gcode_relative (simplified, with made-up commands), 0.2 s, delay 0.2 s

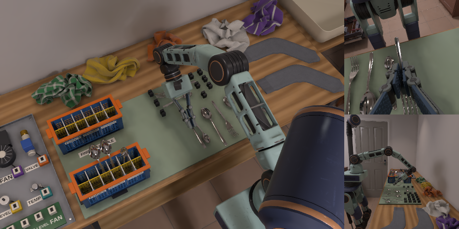R 448 34 921, -76 0 -65, 1 100 -1, 6. Base. Camera -107 456 2134, 44 -27 -86, -49 -87 2

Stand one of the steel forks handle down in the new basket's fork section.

G91 G1 X-5.8 Y43.5 Z32.5 A-7.0 B-6.5 C3.0 S0.0
